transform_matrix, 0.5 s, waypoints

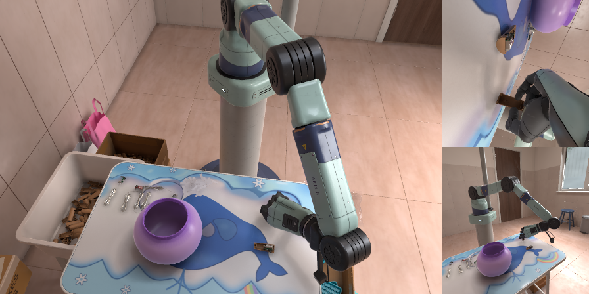R 220 427 32, -58 -62 -52, 73 -68 0, 6, tips 18 32 107, 18 61 108, 7 44 67, -10 41 60, -21 40 55. Camera 649 739 802, -40 -54 -74, -81 59 1
matrix: 0.358 0.730 -0.583 0.220 0.380 -0.684 -0.623 0.427 -0.853 0.002 -0.522 0.032; gripper: 0.006; thumb: 0.018 0.032 0.107; index: 0.018 0.061 0.108; middle: 0.007 0.044 0.067; ring: -0.010 0.041 0.060; little: -0.021 0.040 0.055

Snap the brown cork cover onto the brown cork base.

matrix: 0.358 0.730 -0.583 0.220 0.380 -0.684 -0.623 0.426 -0.853 0.002 -0.522 0.031; gripper: 0.004; thumb: 0.018 0.033 0.106; index: 0.018 0.060 0.108; middle: 0.007 0.044 0.068
